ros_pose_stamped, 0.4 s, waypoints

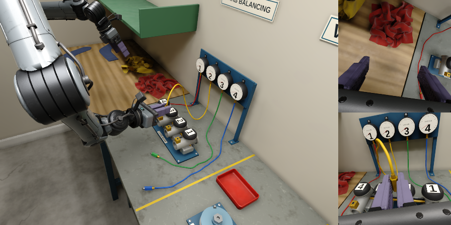R 402 -272 1012, 97 20 -17, 21 -98 3, 14. L 384 164 1069, 44 -11 -89, 12 -98 18, 94. Base. Camera 92 -834 1506, 39 67 -63, 88 -47 4
right_pose: {position: {x: 0.4023, y: -0.2724, z: 1.0119}, orientation: {x: -0.760, y: -0.089, z: -0.641, w: 0.055}}
right_gripper: {position: 0.0141}
left_pose: {position: {x: 0.3835, y: 0.1643, z: 1.0689}, orientation: {x: 0.969, y: 0.081, z: 0.223, w: 0.073}}
left_gripper: {position: 0.0940}
base: {forward: 0.0000, left: 0.0000, turn_left: 0.000}

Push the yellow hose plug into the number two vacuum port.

right_pose: {position: {x: 0.4084, y: -0.2806, z: 0.9665}, orientation: {x: -0.735, y: -0.062, z: -0.673, w: 0.057}}
right_gripper: {position: 0.0002}
left_pose: {position: {x: 0.3837, y: 0.1643, z: 1.0689}, orientation: {x: 0.969, y: 0.080, z: 0.224, w: 0.073}}
base: {forward: 0.0000, left: -0.0002, turn_left: 0.000}
